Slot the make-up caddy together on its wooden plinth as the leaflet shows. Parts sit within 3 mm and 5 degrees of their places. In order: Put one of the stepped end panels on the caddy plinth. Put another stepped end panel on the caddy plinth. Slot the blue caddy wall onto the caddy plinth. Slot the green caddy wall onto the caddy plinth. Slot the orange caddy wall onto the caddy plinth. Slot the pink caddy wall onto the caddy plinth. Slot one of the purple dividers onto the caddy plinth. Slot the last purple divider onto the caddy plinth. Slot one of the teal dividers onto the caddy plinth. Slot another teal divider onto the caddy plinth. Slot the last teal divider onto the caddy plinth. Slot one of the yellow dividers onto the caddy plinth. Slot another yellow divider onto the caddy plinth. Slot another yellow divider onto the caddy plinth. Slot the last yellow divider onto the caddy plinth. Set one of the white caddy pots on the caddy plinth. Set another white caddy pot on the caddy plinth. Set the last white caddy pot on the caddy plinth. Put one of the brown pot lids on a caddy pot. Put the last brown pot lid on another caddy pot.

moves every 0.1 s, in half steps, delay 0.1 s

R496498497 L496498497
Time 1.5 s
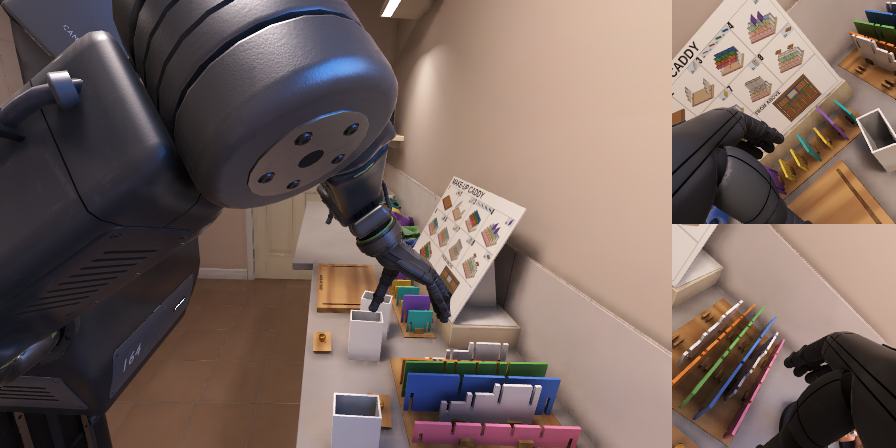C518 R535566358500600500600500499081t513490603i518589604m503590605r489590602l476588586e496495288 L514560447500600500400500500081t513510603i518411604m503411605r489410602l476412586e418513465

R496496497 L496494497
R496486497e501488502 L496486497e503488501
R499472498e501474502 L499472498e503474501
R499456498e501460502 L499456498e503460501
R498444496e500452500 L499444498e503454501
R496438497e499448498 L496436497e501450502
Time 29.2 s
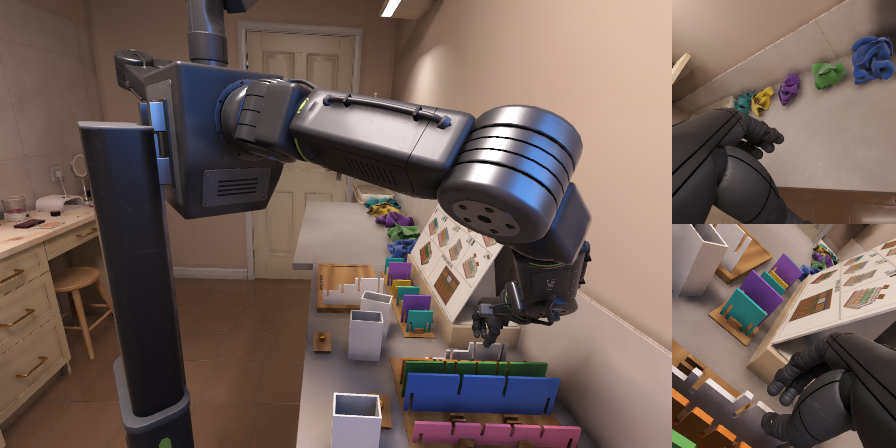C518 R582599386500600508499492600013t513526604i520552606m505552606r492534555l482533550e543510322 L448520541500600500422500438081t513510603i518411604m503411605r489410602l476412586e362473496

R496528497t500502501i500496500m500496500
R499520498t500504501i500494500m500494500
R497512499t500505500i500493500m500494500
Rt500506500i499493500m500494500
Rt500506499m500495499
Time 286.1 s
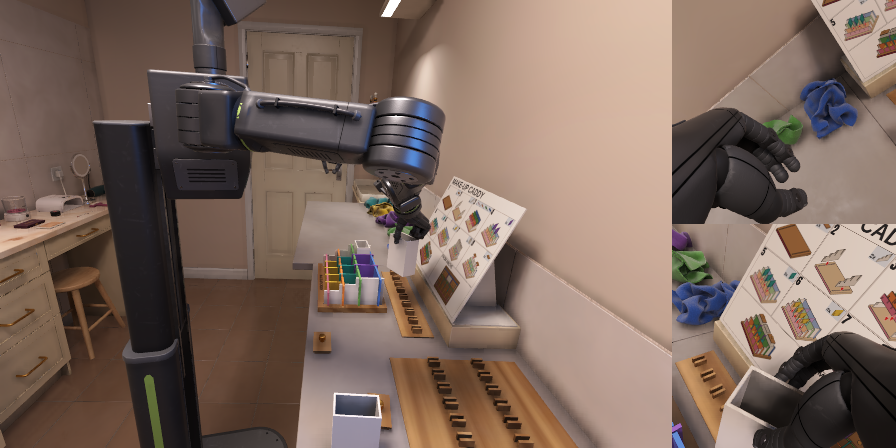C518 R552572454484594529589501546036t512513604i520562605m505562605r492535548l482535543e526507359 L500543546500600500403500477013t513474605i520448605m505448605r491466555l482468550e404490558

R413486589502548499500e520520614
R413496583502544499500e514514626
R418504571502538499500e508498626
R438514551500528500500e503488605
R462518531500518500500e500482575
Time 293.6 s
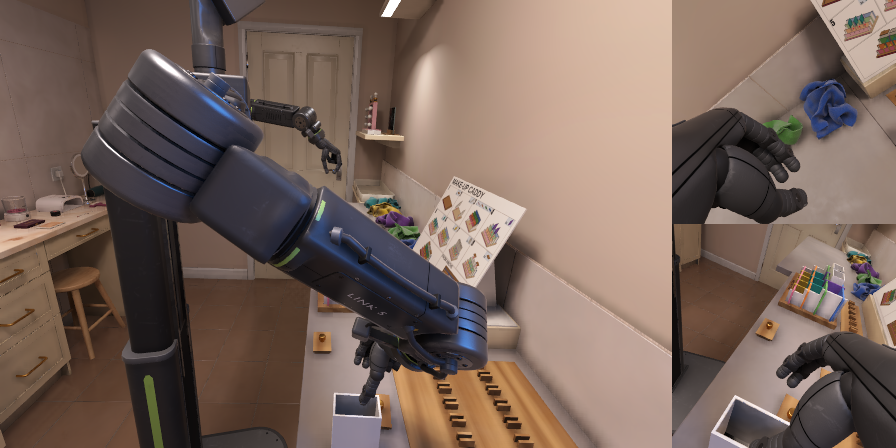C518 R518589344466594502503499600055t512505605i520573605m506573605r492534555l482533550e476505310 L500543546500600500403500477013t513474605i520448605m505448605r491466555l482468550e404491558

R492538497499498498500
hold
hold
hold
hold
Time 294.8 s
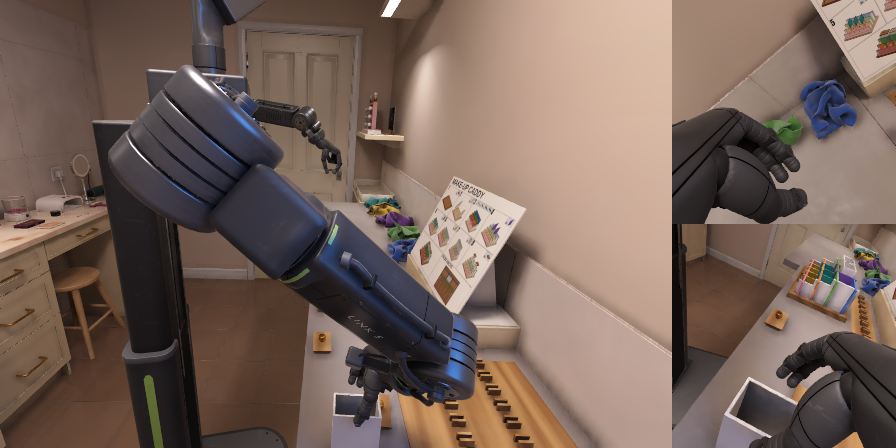C518 R517595343466594501502500600055t512505605i520573605m506573605r492534555l482533550e480507312 L500543546500600500403500477013t513474605i520448605m505448605r491466555l482468550e404490558

hold
hold
R498510501
R496522502498500501500t500502500i500498500m500497500
R496528502t500504500i500495500m500495500
R498524501m500495500
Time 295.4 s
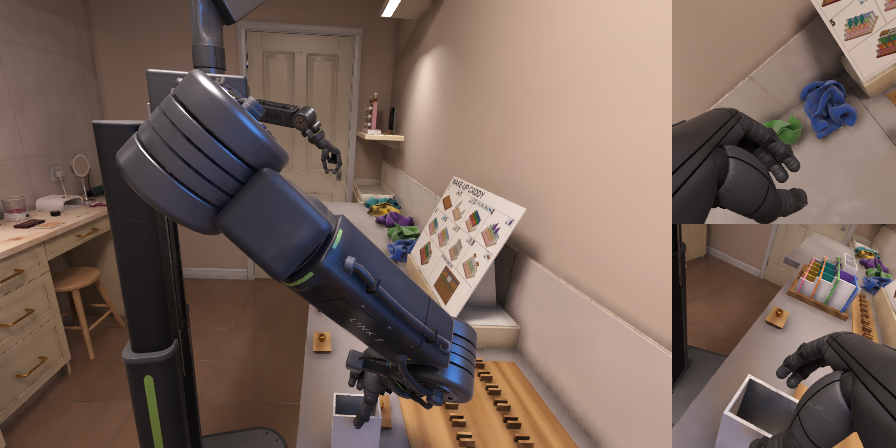C518 R517598344466594501502500600053t512506605i520572605m506571605r492534555l482533550e481507312 L500543546500600500403500477013t513474605i520448605m505448605r491466555l482468550e404490558

R499516498500500500500t500504500i500495500m500495500
Rt500504500i500495500m500495500
R496502500t500504500i500495500m500495500
Rt500504500i500495500m500494500
Rt500504500i500495500m500494500
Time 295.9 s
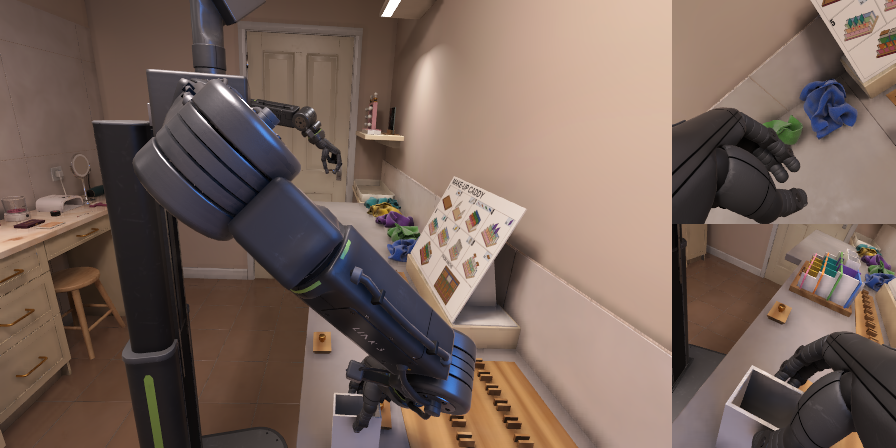C518 R517600344466594501502500600040t512512605i520564605m505564606r492534555l482533550e483509313 L500543546500600500403500477013t513474605i520448605m505448605r491466555l482468550e404490558

Rt500499500i500497500m500500499
Rt501507499m500497498
Rt501515498i499495499m500494498r500500498l500500498
Rt502521496i499492498m499491498
R497496499r500500497l501500498
R498482501t501520496i499490498m499490497l501500498
R500466504t501519496r500500498
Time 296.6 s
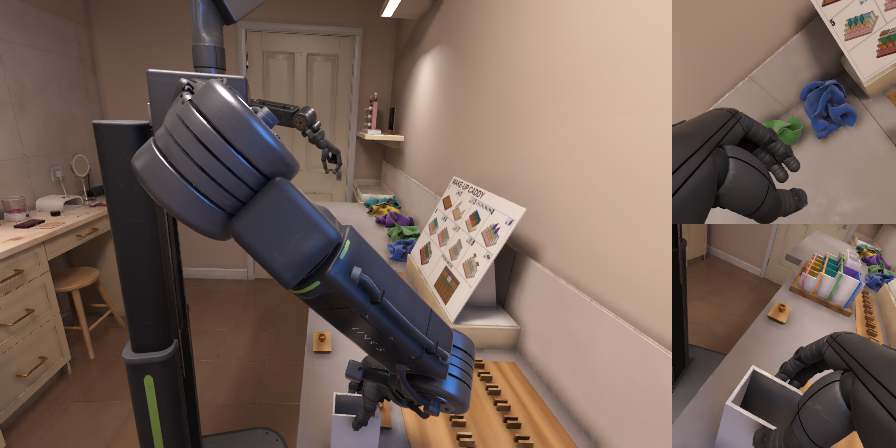C518 R517600344466594501502500600036t513513604i520562605m505562605r492534553l483533548e483509313 L500543546500600500403500477013t513474605i520448605m505448605r491466555l482468550e404490558

R510454522500508500500r500500498l500500498
R523446544500518500500
R538446573500530500500r500500498l500500498
R548446594500538500500
R553450610502544499500t501519496r500500498l500501498
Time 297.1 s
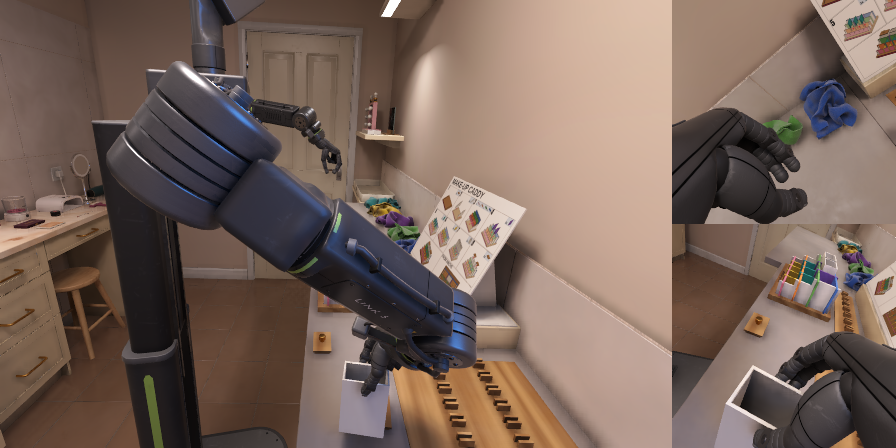C518 R522591352466594504513501599036t513513604i520562605m505562605r492534550l482533545e479506312 L500543546500600500403500477013t513474605i520448605m505448605r491466555l482468550e404490558

R552454617502546499500
R550458620502548499500
R545460620502550499500r500501499l500501499
R540462623502550499500
R533464623502550499500
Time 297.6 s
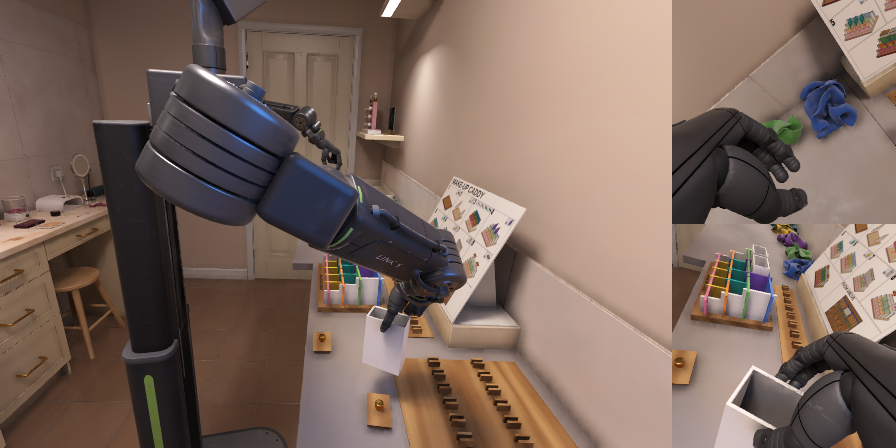C518 R533582377469594515546501589036t512513604i520562605m505562605r492534548l482534543e483506313 L500543546500600500403500477013t513474605i520448605m505448605r491466555l482468550e404490558

R527466624501550497500e550496523
R521468625501548497500t500519496r499501499l500501500e555496527
R513468627501548497500e566496538
R505470630504548498500e569510543
R499472631504548498500e576518553
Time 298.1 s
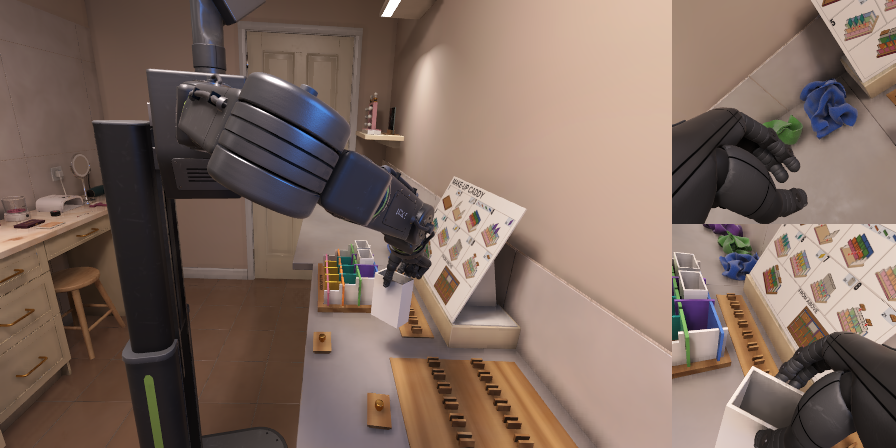C518 R538575404476594523574502567036t511513604i520562605m505562605r491535547l482535543e493506318 L500543546500600500403500477013t513474605i520448605m505448605r491466555l482468550e404490558

R495474630504550498500
R488476631503550496500
R484478631503552496500
R478482632503550496500
R473486632504550498500e584554642
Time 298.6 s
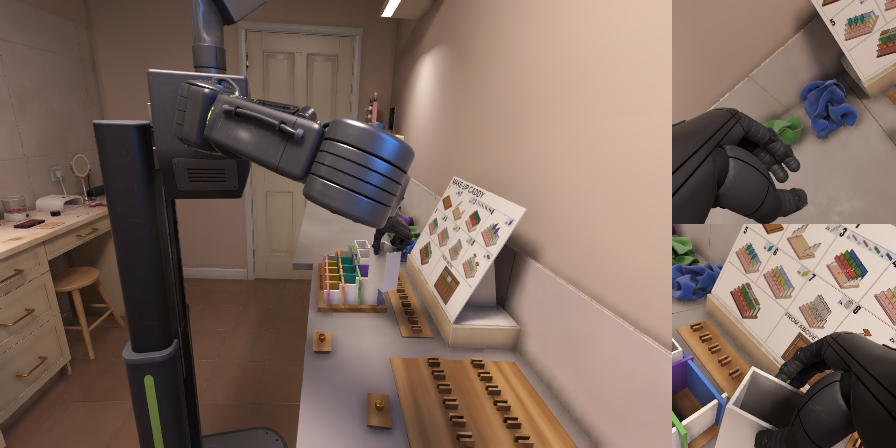C518 R537570435488594531594501534036t511513604i519561605m505562605r491535547l482535543e514515339 L500543546500600500403500477013t513474605i520448605m505448605r491466555l482468550e404490558

R472494624504546498500e573544651
R471502608502540499500e560522648
R477512579502530499500e542504619
R485518549502520499500e528490584
R492516521e514490544
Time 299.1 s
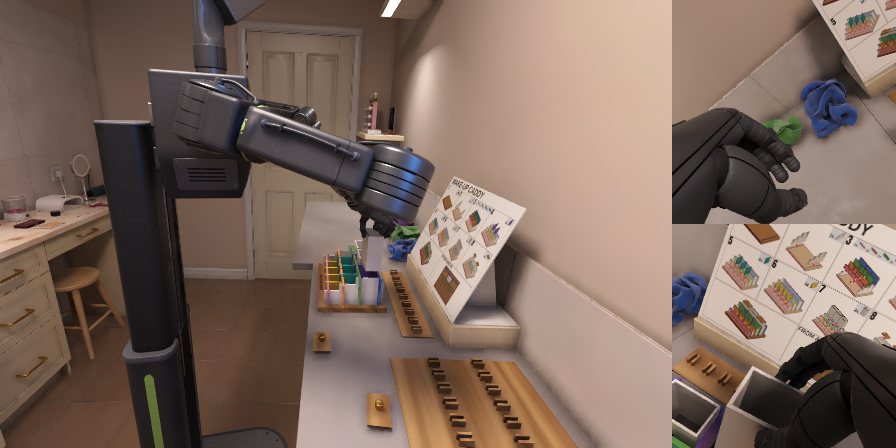C518 R532571456497594534600500508036t511513604i519561605m505562605r491535547l482535543e525520363 L500543547500600500403500477013t513474605i520448605m505448605r491466555l482468550e404490558

Rt503519497r500501500
hold
hold
hold
hold
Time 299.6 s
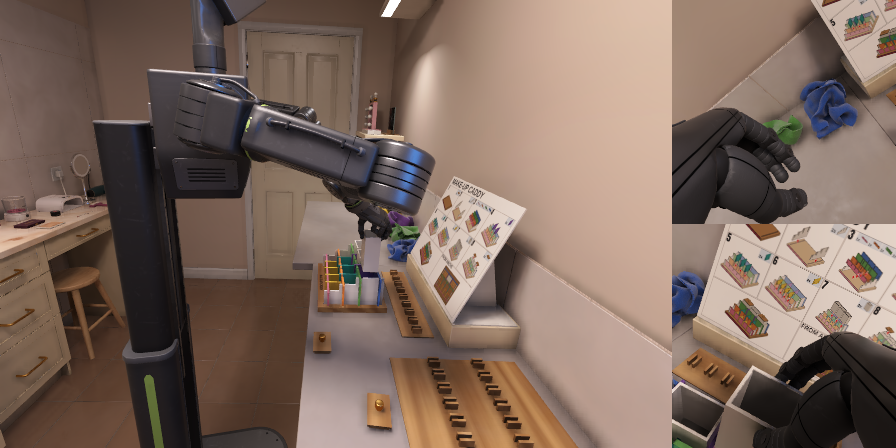C518 R532573458498594535600500506036t512513605i519561605m505561605r491536547l482535543e527519368 L500543546500600500403500477013t513474605i520448605m505448605r491466555l482468550e404490558

hold
Rt501520496m500491498
R497498493
hold
hold
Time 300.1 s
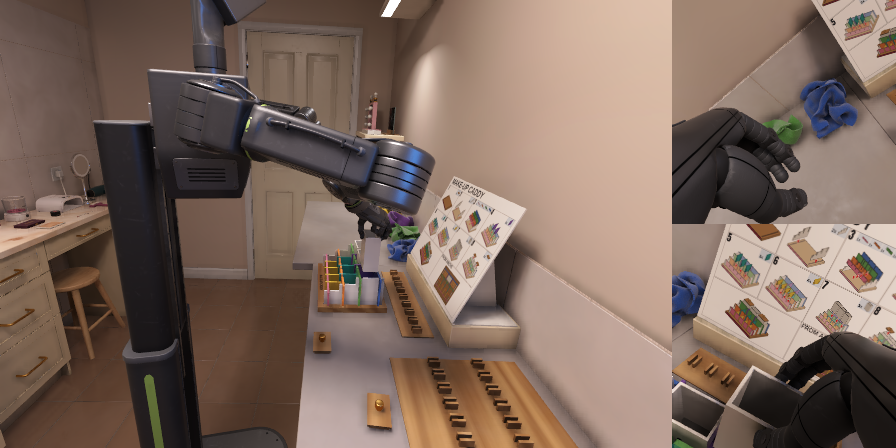C518 R532573457498594535600500506036t512513605i520562605m505562606r491536547l482535543e527519368 L500543547500600500403500477013t513474605i520448605m505448605r491466555l482468550e404490558

hold
hold
R500512500496500500500e505492515
R501526502493500499500e509484524
R500542500e509484529
R499554498e506490528
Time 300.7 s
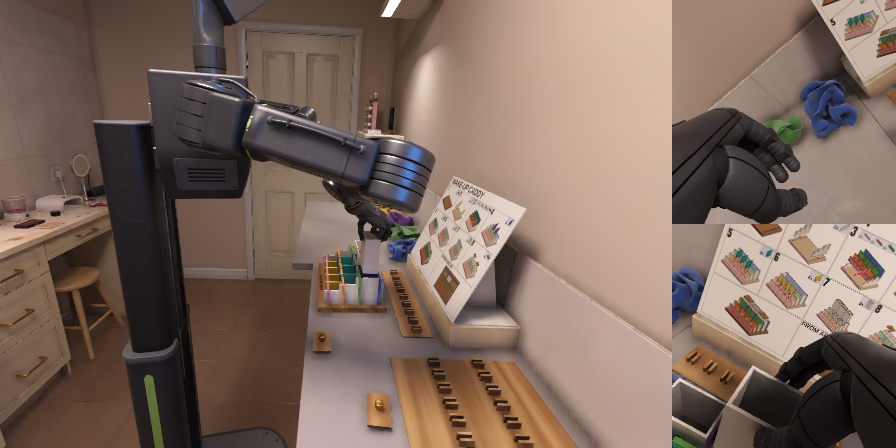C518 R532575458498595532600500506036t512513605i520562605m505562606r491536547l482535543e528517371 L500543547500600500403500477013t513474605i520448605m505448605r491466555l482468550e404490558

R498562496e501508522
R500564496
R498564496
R498562496
R498554496
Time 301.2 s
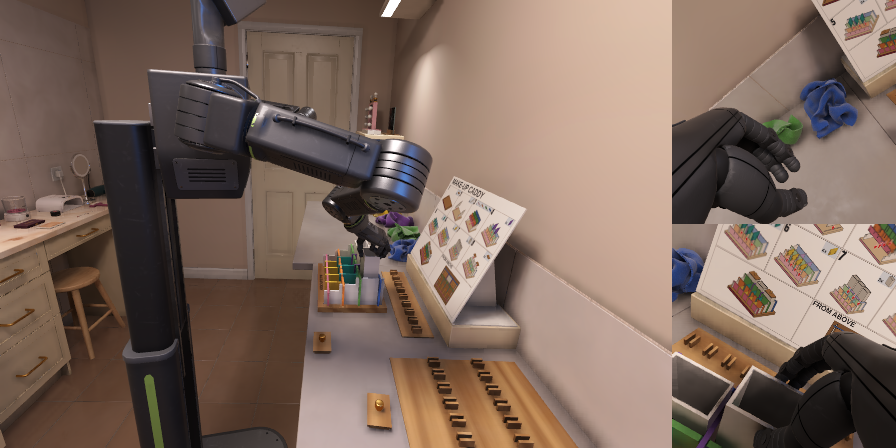C518 R532589458498595532600500506036t512513605i520562605m505562606r491536547l482535543e527522374 L500543547500600500403500477013t513474605i520448605m505448605r491466555l482468550e404490558

R498542496e493522510
R496524497
hold
hold
hold
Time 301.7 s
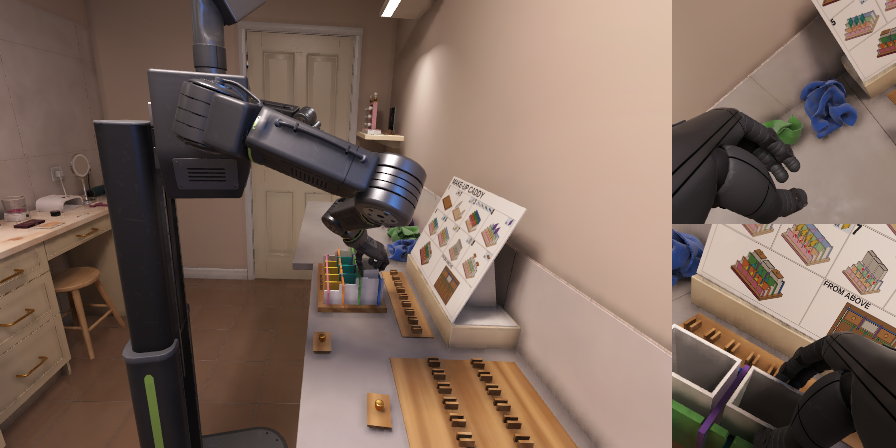C518 R532596458499595532600500506036t512513605i520562605m505562606r491536547l482535543e526525375 L500543547500600500403500477013t513474605i520448605m505448605r491466555l482468550e404490558

R499500498e493518494
Re482542480
Re467568471
Re458578467
Re450584468
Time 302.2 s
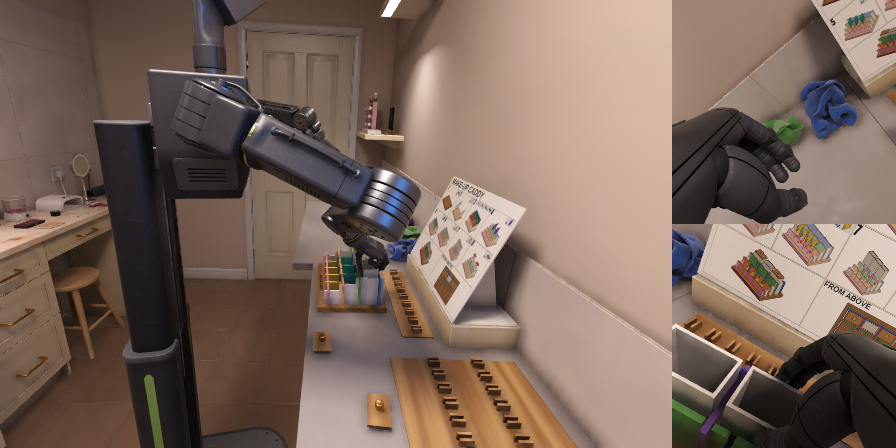C518 R532596458498595531600500506036t512513605i520561605m505562605r491536547l482535543e524530372 L500543547500600500403500477013t513474605i520448605m505448605r491466555l482468550e404490558

Re446582474
Re454564482
hold
hold
hold
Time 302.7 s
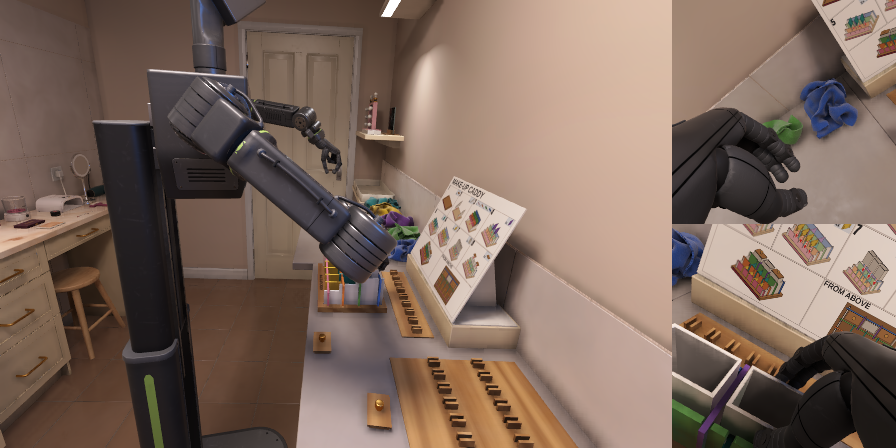C518 R532596458499595531600500506036t512513605i520561605m505562605r491536547l482535543e514545367 L500543547500600500403500477013t513474605i520448605m505448605r491466555l482468550e404490558

hold
R498498496t500516497i499492498m500492498
R498496496t500506499i500497499m500497499
Rt500499500i500501500m500501500
hold
R499498498t500499500i500502500m500502500
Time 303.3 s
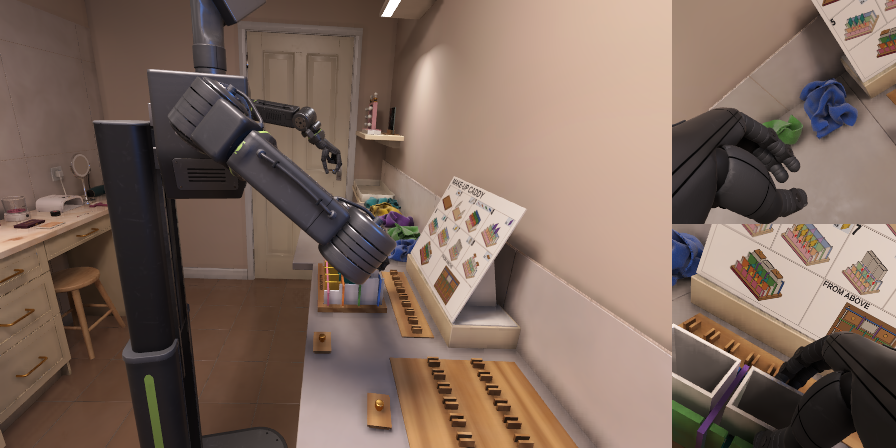C518 R532596457499595532600500506038t511512604i520562605m505562606r491536547l482535543e514545367 L500543547500600500403500477013t513474605i520448605m505448605r491466555l482468550e404490558

R499496498t500498500i500503500m500502500
R499482498t501496500i500506500m500506500r500500501l500500501
R497466493499498498500t501504500i500497500m500496500r500498508l501497507
R497456475497488499500t501506500
R498458453495476498500
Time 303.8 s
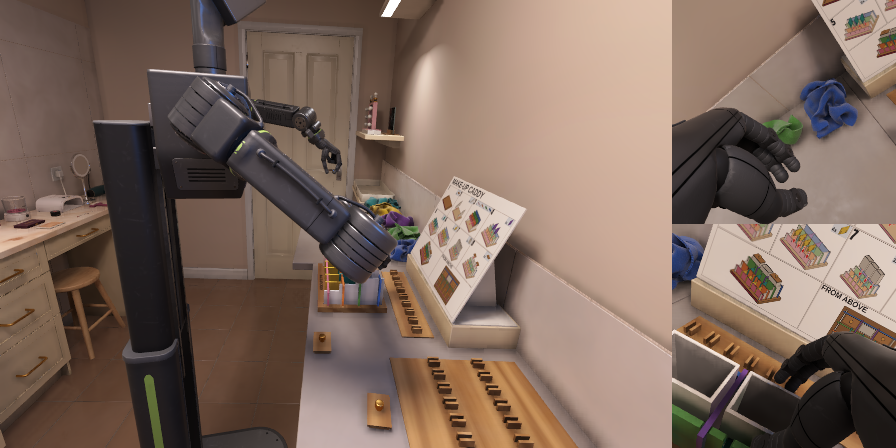C518 R532593457499595532600499506044t512509605i520566605m505566606r492535550l482534545e515544366 L500543547500600500403500477013t513474605i520448605m505448605r491466555l482468550e404490558

R497468431493464499500t500505500i500497500l500500502
R497482418493456499500t500503500m500498500
R497492413493454499500t500509498i500495499m500495498r500500499l500501499
R497500413493452499500t500501500i500499500m500500499r500500501l500501500e478436406
R497504413492452497500t500501500i500501500m500502500r500500501
